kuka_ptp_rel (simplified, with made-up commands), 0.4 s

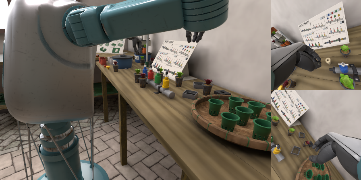R joints 119 66 -76 116 -101 88 -131, 519 -299 1052, 0 0 -100, 100 0 0, 26, tips 15 26 125, 23 67 125, 7 67 125. L joints 112 44 -92 112 60 -79 92, 585 164 945, 6 -19 -98, -95 -30 0, 3, tips 15 -38 124, 24 -56 126, 6 -55 124. Torso joints 194. Base. Camera -82 -720 1078, 56 76 -34, 81 -59 1

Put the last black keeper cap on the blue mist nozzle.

R: PTP_REL {A1 0.22, A2 -0.09, A3 0.11, A4 -0.04, A5 0.13, A6 0.22, A7 0.01}
R: GRIP(26.3)
L: PTP_REL {A1 -2.40, A2 -8.19, A3 -0.33, A4 -4.17, A5 0.05, A6 7.33, A7 -7.79}
L: GRIP(0.0)
SET_torso({t1 -1.3})
